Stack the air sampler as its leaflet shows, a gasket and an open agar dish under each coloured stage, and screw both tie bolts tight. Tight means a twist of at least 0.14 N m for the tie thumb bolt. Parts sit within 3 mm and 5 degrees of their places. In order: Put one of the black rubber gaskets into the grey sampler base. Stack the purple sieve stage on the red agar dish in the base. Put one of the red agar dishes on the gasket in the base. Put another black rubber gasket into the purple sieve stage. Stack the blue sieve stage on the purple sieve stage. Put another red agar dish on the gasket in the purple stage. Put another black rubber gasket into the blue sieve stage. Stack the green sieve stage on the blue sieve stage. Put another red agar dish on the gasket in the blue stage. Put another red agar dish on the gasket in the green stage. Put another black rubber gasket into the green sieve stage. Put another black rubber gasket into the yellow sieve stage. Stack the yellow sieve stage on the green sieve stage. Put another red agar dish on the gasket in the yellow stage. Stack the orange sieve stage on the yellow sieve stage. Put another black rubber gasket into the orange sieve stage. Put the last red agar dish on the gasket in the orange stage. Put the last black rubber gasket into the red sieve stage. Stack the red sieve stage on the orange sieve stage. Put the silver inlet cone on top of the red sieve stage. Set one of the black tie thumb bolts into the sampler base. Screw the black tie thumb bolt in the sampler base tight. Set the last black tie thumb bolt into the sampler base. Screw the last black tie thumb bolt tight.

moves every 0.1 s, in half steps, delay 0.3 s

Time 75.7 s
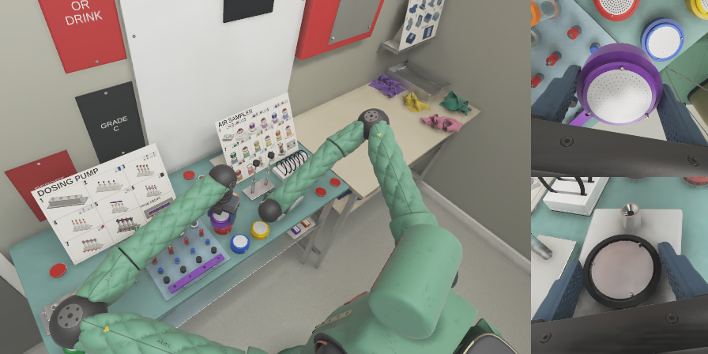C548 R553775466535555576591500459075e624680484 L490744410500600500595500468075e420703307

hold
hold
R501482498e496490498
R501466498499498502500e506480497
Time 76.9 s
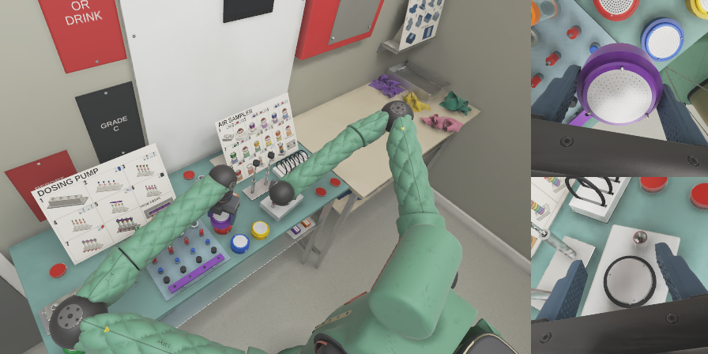C548 R553756466519569570597500474070e641668482 L490744410500600500595500468075e420703307

R531444514476476503500e606506483
R540452519477474501500
R547460522478472500500 L501496498
R554470526479472498500
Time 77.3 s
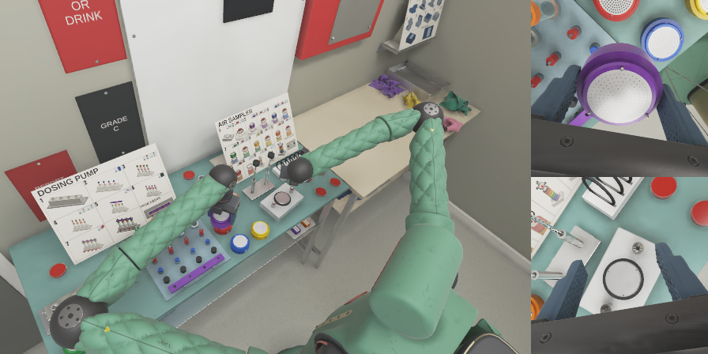C548 R557742468504582558600500494070e666665479 L490744410500600500595500468075e420703307

R559480529481472497500
R563488531481470497500e591540468
R565500532482470495500
R566510530483470493500
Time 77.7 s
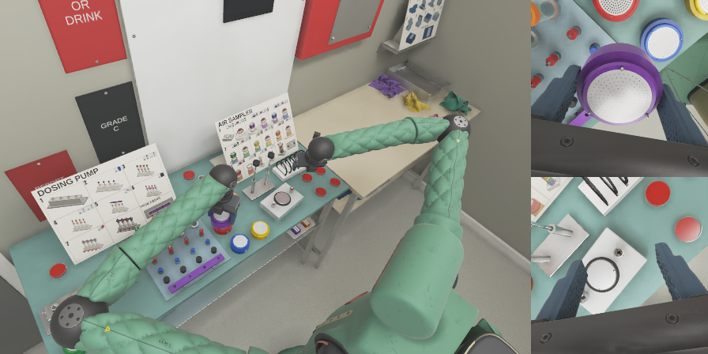C548 R568734474493590542599500515070e693671473 L490743411500600500595500468075e420703307

R564524529483470493500
R556538527484470492500
R550554521485468490500
R539564516485470490500
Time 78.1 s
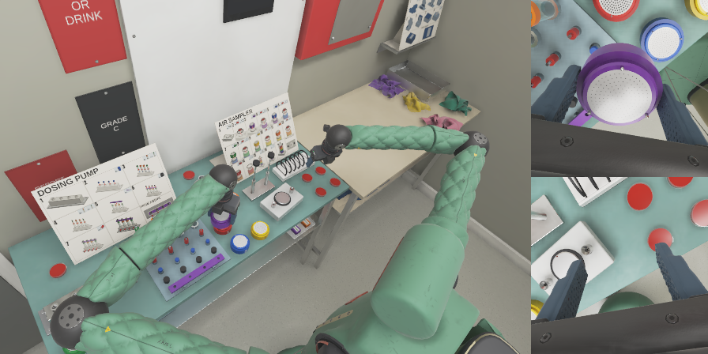C548 R581735481489595529594500535070e713681466 L490743411500600500595500468075e420703306

R531574509485470490500e502516501
R523582503486470488500e491508509
R514584498488472489500e476504517
R510582498488474489500e468504522
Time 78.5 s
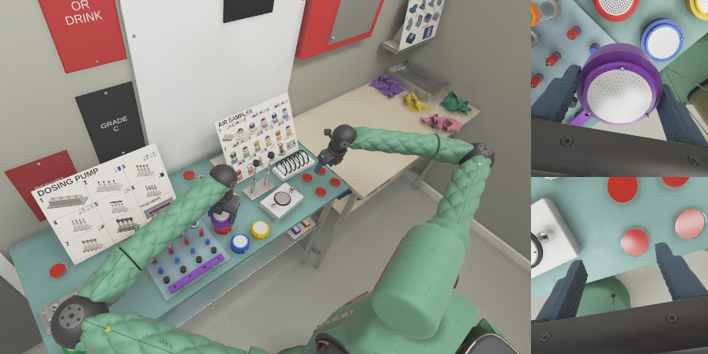C548 R592747486490598514583500557070e722690461 L490743411500600500595500468075e420703306

R505564498491480491500e468500522
R502544496497488494500
R501520494499494497500
hold
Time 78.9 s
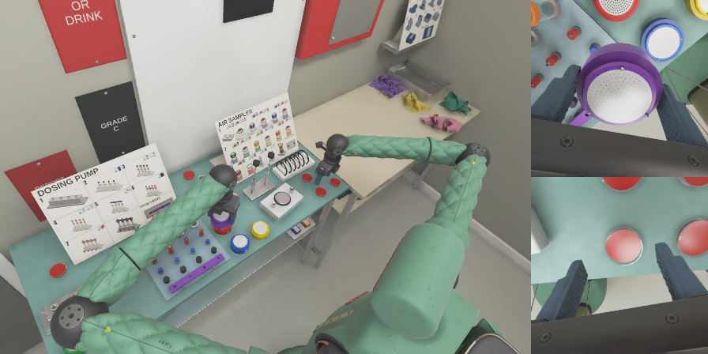C548 R596768487498600501567500574070e720692463 L490743411500600500595500468075e420703306

hold
hold
hold
hold
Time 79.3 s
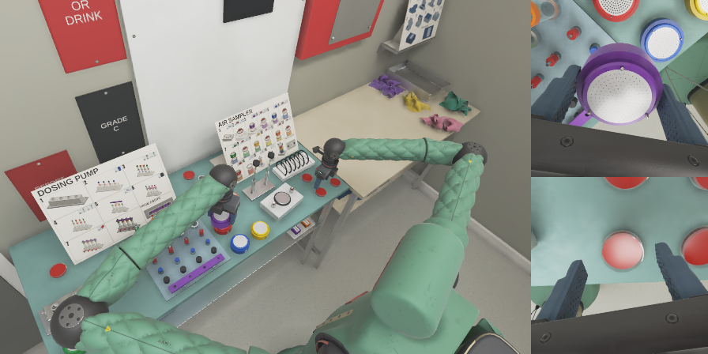C548 R596773487500600500564500577070e718693464 L490743411500600500595500468075e420703306

R499496497
hold
R499496497
hold
R499496497
hold
R503504495
R510522489
R514536487e501520503
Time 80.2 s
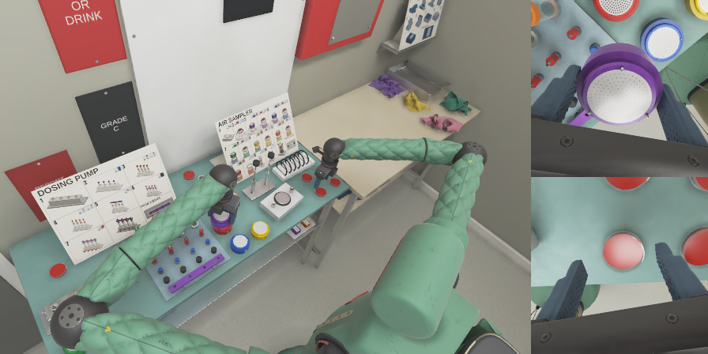C548 R596773487500600500564500577070e718692464 L490743411500600500595500468075e420703306

R514544487e498526504
R510542489
R505528494
R502512496
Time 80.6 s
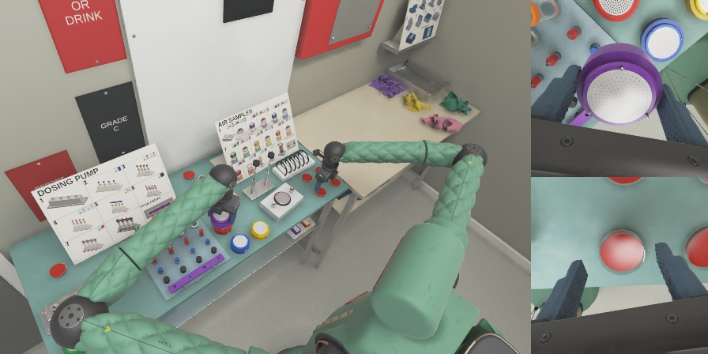C548 R597776486500600500564500577070e720695464 L490744411500600500595500468075e420703306

hold
hold
R499496497500500500478
hold
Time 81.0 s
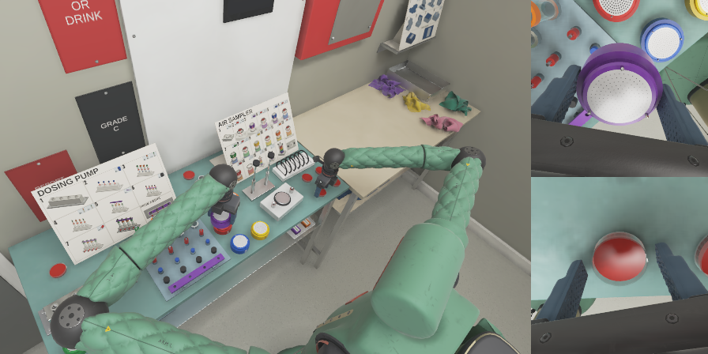C548 R599785485500600500564500577070e720698464 L490743411500600500595500468075e420703306

R499498497
hold
hold
hold
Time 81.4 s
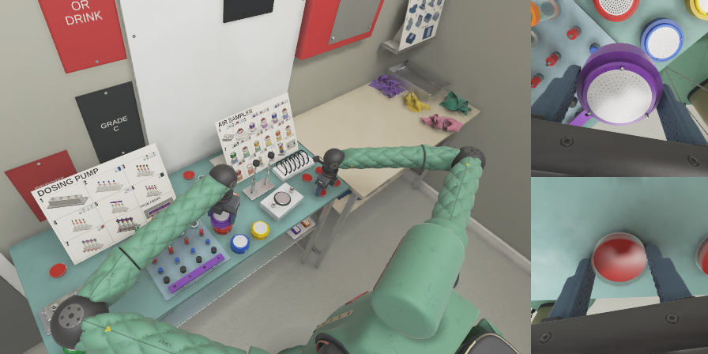C548 R599785485500600500564500577053e720698464 L490743411500600500595500468075e420703306

R499484497 L510498507500504500500
R496470495500496500500 L524500519500508500500
R484454492500488500500 L539504529500514500500
R473440486501480498500 L549506537500520500500
R457432478501472498500e455468526 L554506544500524500500
R444432473500468500500e446462530 L558506548501526498500
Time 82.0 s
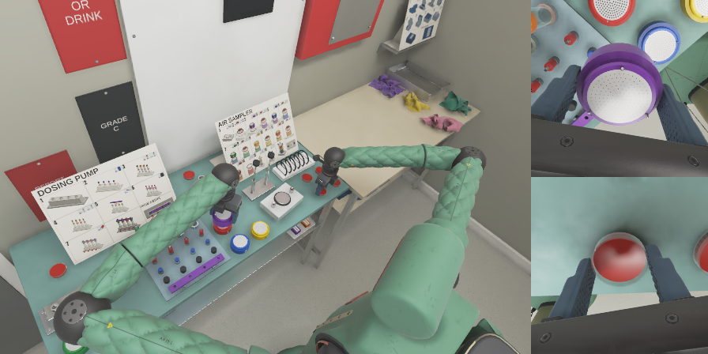C548 R599783485500600500563500577052e720697463 L492744412500600500594500466075e421703310

R435442468500466500500 L557506546503528499500
R432456467500466500500 L555506542502528501500e533502571
R430468466500466500500 L549504537500526500500
R428480465500466500500 L541502530500522500500
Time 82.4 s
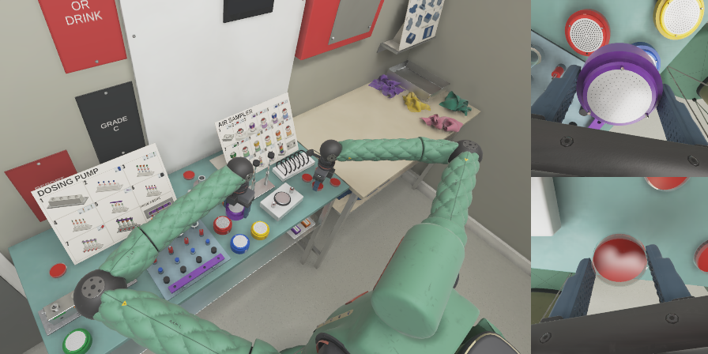C548 R589769481500600500546500589052e713692467 L504746423500600499586500449075e426705325

R422488464500466500500e409472536 L531502523502516501500
R420494463499466502500e406474532 L519500515503510499500
R421500461499468502500 L509496505501506498500
R426508464500472500500
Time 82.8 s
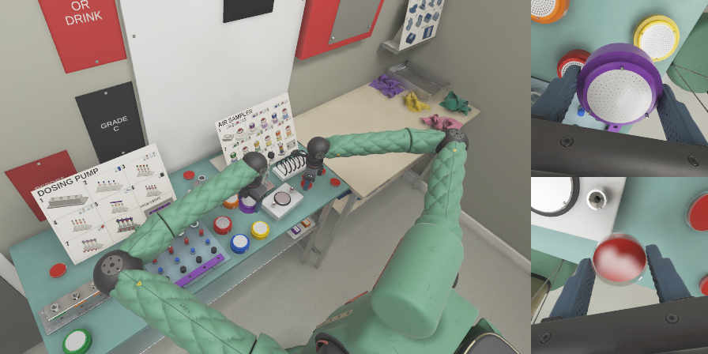C548 R574762474501600500521499598052e698685474 L515748432500600499574500433075e433705338

R442510472500478500500
R462510482499486502500
R482504491501494503500
hold
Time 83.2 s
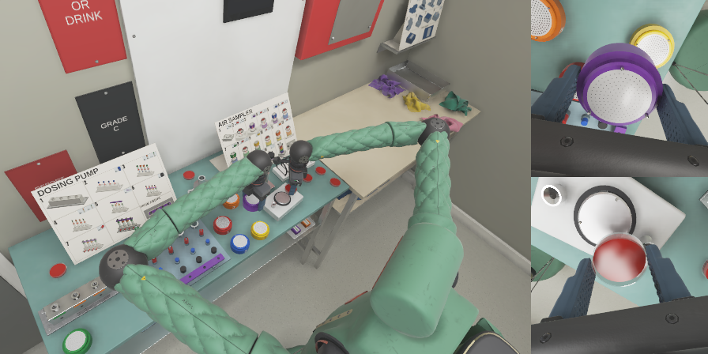C548 R557763466501600500497500600052e679681480 L518748435500600500571500429075e434705341

hold
hold
hold
hold
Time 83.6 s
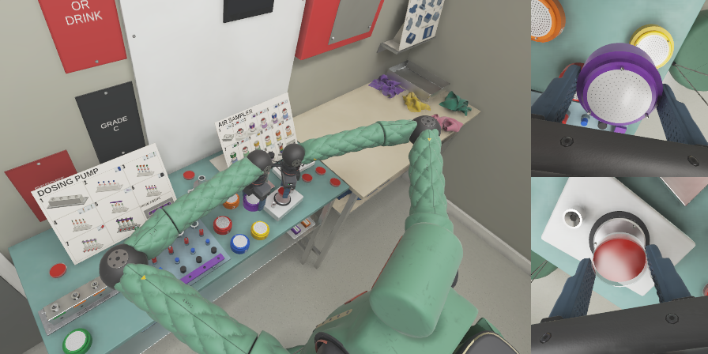C548 R552765464500600500491500600052e674681482 L518748435500600500571500429075e434705341

L499498497
hold
L500496496
hold
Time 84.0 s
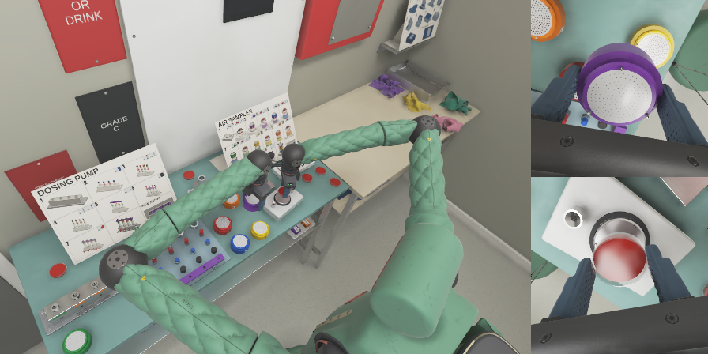C548 R551765464500600500491500600052e673681482 L518748435500600500571500429075e434705341

hold
L499496497
R500506496
R502522496e482506504
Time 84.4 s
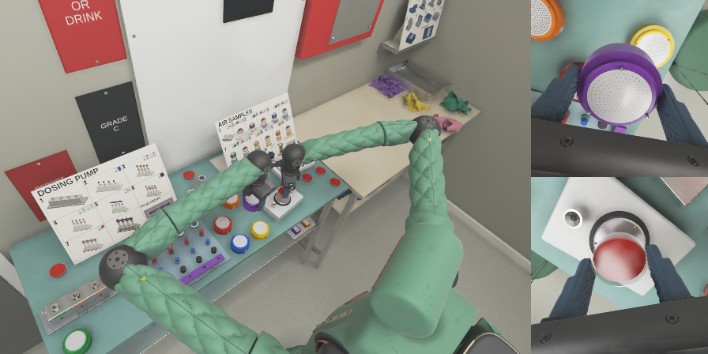C548 R552765464500600500491500600052e674681482 L518748434500600500571500429075e434705340

R502530496e484510505
R501526498
R501522498
R500516496
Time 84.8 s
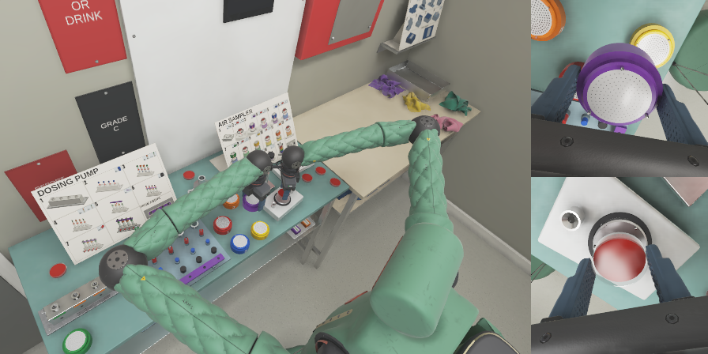C548 R552768464500600500491500600052e673681482 L517748434500600500571500429075e434705340

R500510496
R499502497
R499500497500500500515
R499500497500500500514
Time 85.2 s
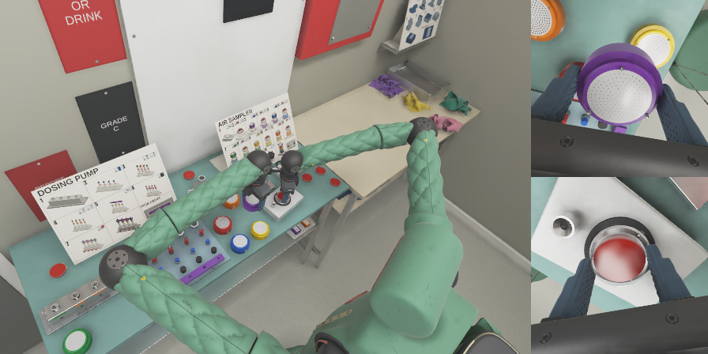C548 R552773464500600500491500600052e672684482 L517748434500600500571500429075e434705340

hold
hold
hold
hold
hold
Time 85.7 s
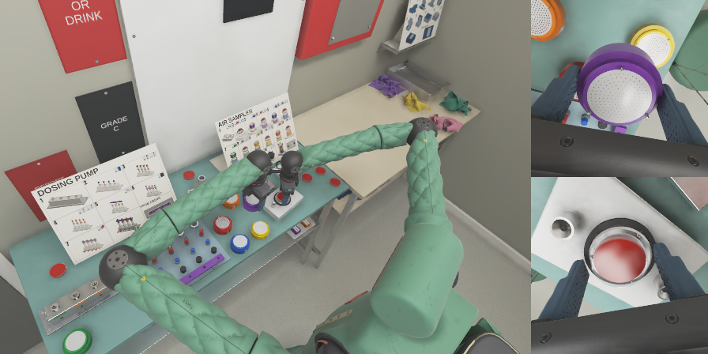C548 R552774464500600500491500600066e672684483 L517748434500600500571500429075e434705340

R501482498500502500500
R503466499500504500500
R509446500500514500500
R517428502501524498528e515474492
R521416502501530498500e523468490
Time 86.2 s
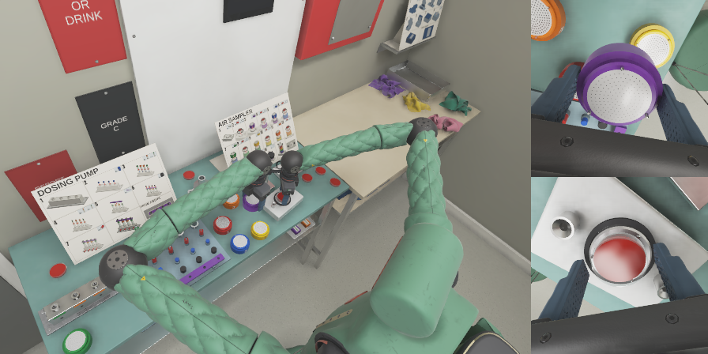C548 R552773464500600500491500600066e672684482 L517748434500600500571500429075e434705340

R523408503500534500500
R522410505500536500500
R521414507500536500500 L502496501
R520416508501536498500e517474489 L513500509500504500500
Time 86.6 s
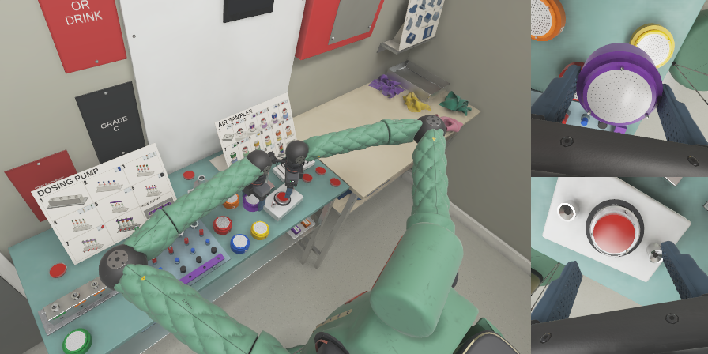C548 R554761465500600500504500600081e678678480 L517748434500600500571500429075e434705340

R523418512499536497500e517474489 L527502521500508500500
R525424517498536499500e519482490 L541504533500516500500
R528426524500538500500e519488490 L554504544502526501500
R530432529501538498500e519488490 L559508547502530501500
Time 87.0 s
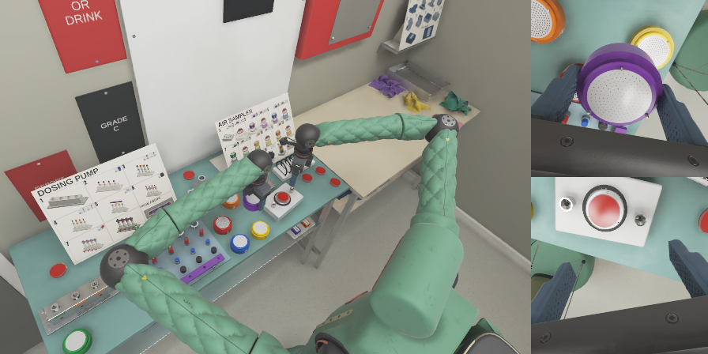C548 R560740467500600500535500594094e686673477 L519749436500600500570500428075e435705342

R530440534501536498500e516490490 L557508546500532500500
R530446538500534500500e518494491 L556510545500532500500
R531450543500536500500 L554512544502532501500
R533460549501536498500 L553516541503532499500
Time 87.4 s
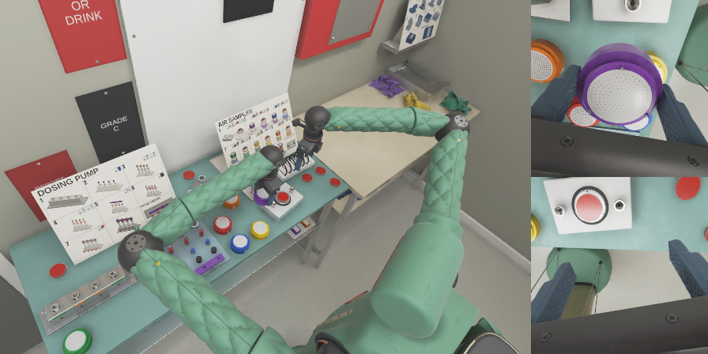C548 R566724473500600500560500580094e692669473 L530751445500600500556500417075e443706354

R533464553501536498500 L555522542501532498500
R531472552500534500500 L551528540500528500500
R529480549500532500500 L545534535502526501500
R521486538500524500500e501498498 L529532522502518501500
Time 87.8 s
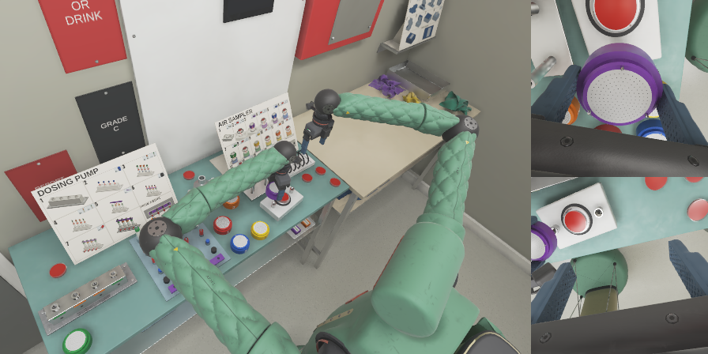C548 R573714483500600500579500561094e698669471 L542754456500600500534500406075e453707366

R512490524501516498500e497498501 L513526509500510500500
R505492507e494502503 L503514499
R501494498
R500496496502500501500
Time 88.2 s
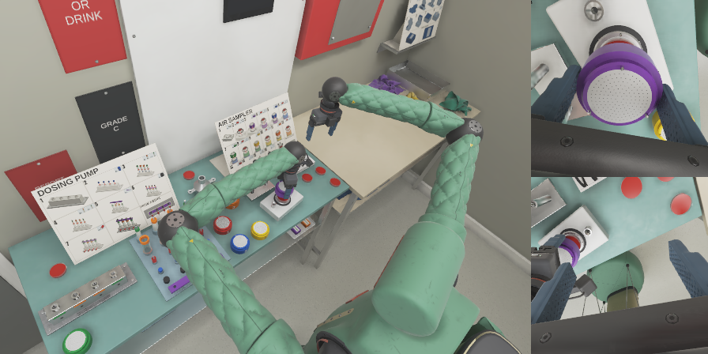C548 R580710495500600499591501540094e702670469 L551762464499600500516500401075e462711374

hold
R501498498
hold
hold
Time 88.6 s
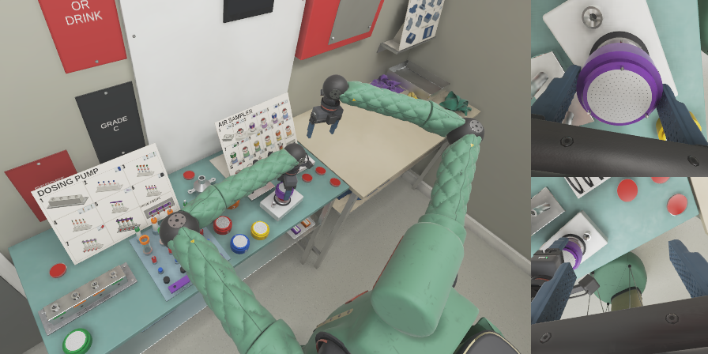C548 R580709496500600499593500537094e703670469 L552764464500600499514499401075e463713375

hold
R498496495
hold
hold
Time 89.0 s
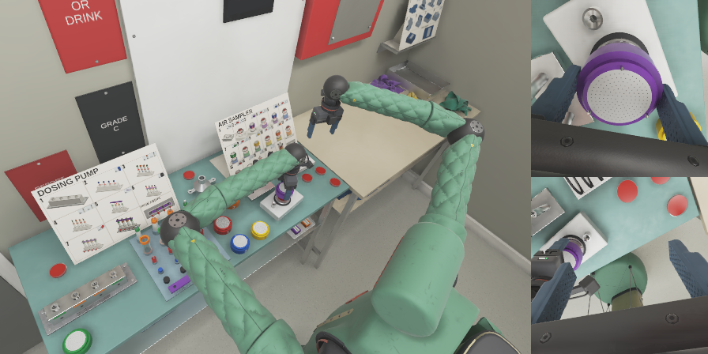C548 R581710497500600499593500537094e703670469 L552764464500600499514499401075e463713375

hold
L499516497e505512503
L500534496503502499500e505520503
L500536496
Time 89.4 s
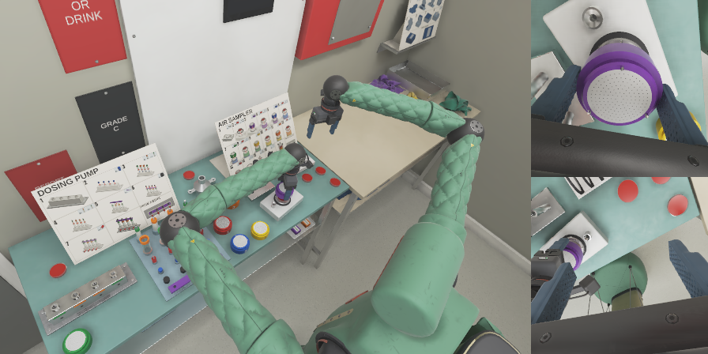C548 R580710496500600500593500537094e703670469 L552764464500600499514499401075e463713375

L499528497500500500500
L501520498
L502516496
L500508496
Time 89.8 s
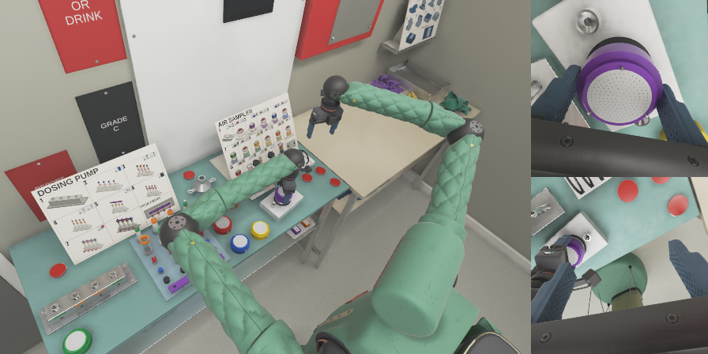C548 R580710496500600500593500537094e703670469 L552771464500600500513500401075e462715374

L499500497500500500514
L499498497500500500513
hold
hold
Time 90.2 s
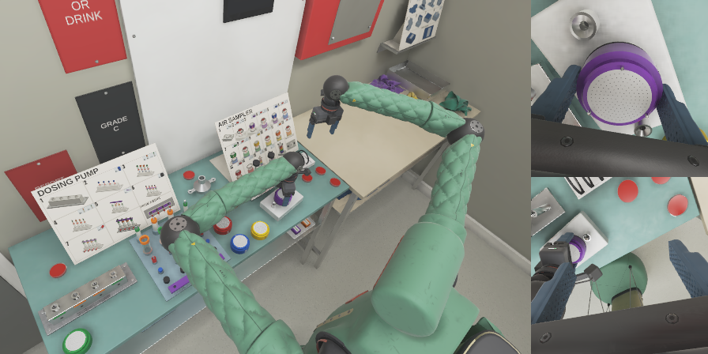C548 R580710496500600500593500537094e703670469 L552775464500600500513500401075e463718374

hold
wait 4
R503506508498506499500 L499486497
R505518521496512498500 L499476497
R508530531492520498500 L499462497500498500500
